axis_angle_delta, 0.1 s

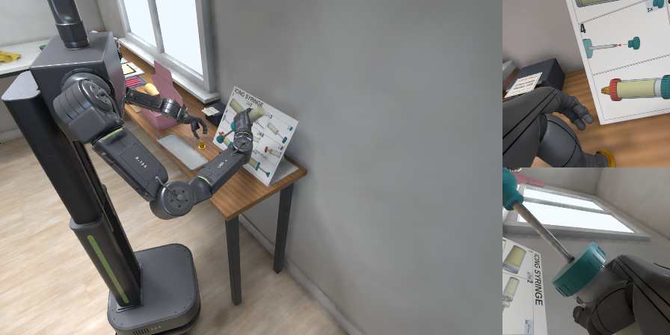R 541 13 1148, 70 65 -30, -37 69 62, 0, tips 13 31 101, 17 47 103, 4 35 98, -10 40 100, -23 54 91. L 374 290 935, 24 -26 -94, -73 -69 1, 39, tips 13 -14 105, 20 -65 105, 5 -65 105, -8 -34 56, -17 -33 50. Base. Camera 283 -918 1725, 21 74 -64, 96 -27 0

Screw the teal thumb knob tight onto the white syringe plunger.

right position: -0.7 -0.1 -0.3; rotation: -0.56 -0.70 0.44 21.7; thumb: 0.0 2.0 -0.9; index: 0.1 -0.9 -0.2; middle: 0.0 -0.2 -0.2; ring: 0.0 -0.2 -0.1; little: 0.0 -0.1 0.0
left position: -0.2 0.4 -2.0; rotation: 0.35 0.25 0.90 1.7; gripper: 3.8; thumb: -0.1 0.0 0.0; index: 0.0 0.0 0.0; middle: 0.0 0.0 0.0; ring: 0.0 0.0 0.0; little: 0.0 0.0 0.0
base: 0.0 0.0 0.0
